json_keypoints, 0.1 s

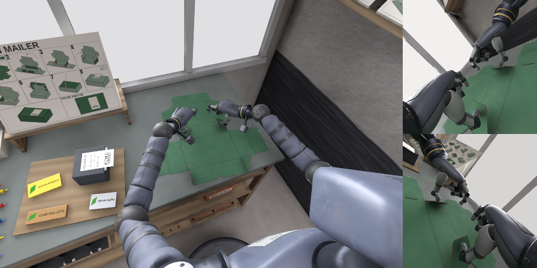R 683 -67 64, 32 34 -88, 62 63 47, 42, tips 18 7 114, 15 85 117, 7 43 74, -10 41 66, -21 39 60. L 681 51 63, 34 -32 -88, -64 61 -47, 43, tips 18 -6 115, 15 -85 117, 6 -43 74, -10 -40 66, -22 -39 59. Base. Camera 93 216 810, 55 -21 -81, -27 -96 7
{"right": {"points": [644.7, -107.1, 170.2, 664.3, -86.2, 49.6, 702.5, -46.8, 78.7], "thumb": [18.1, 6.9, 114.3], "index": [14.8, 84.6, 116.6], "middle": [6.6, 43.4, 74.3], "ring": [-9.6, 40.8, 65.9], "little": [-20.9, 39.1, 59.8]}, "left": {"points": [640.4, 89.6, 169.0, 660.7, 70.2, 48.2, 701.0, 31.7, 77.6], "thumb": [18.2, -6.0, 115.1], "index": [15.1, -84.7, 116.7], "middle": [6.5, -43.3, 73.8], "ring": [-9.9, -40.1, 66.2], "little": [-21.5, -38.9, 59.2]}, "base": [0.0, 0.0, 0.000]}

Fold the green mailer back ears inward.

{"right": {"points": [645.2, -100.1, 155.9, 665.3, -78.8, 35.6, 702.9, -40.1, 64.3], "thumb": [15.8, 7.7, 114.6], "index": [14.7, 84.8, 116.4], "middle": [6.6, 43.5, 73.7], "ring": [-9.7, 40.8, 65.9], "little": [-20.7, 39.2, 59.9]}, "left": {"points": [640.9, 82.7, 154.7, 661.9, 62.7, 34.3, 701.2, 25.2, 63.1], "thumb": [16.1, -8.0, 114.1], "index": [14.7, -84.6, 116.2], "middle": [6.5, -43.3, 73.3], "ring": [-10.1, -39.8, 65.6], "little": [-21.3, -38.9, 59.1]}, "base": [0.1, 0.0, 0.000]}
